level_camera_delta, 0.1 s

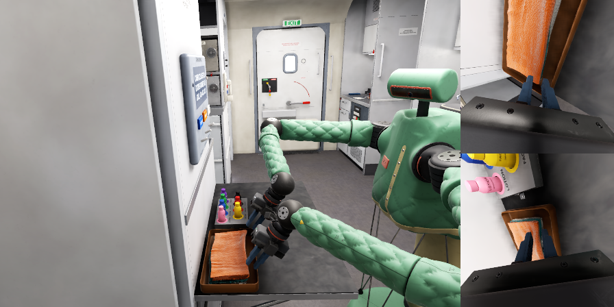R 54 615 979, -57 82 2, 82 57 -3, 19. L 42 619 764, -57 82 2, 82 57 -3, 19. Base. Camera 694, -2 31 95, 100 5 0

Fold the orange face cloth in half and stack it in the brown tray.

R518487499500500500500 L515488499 B500500500
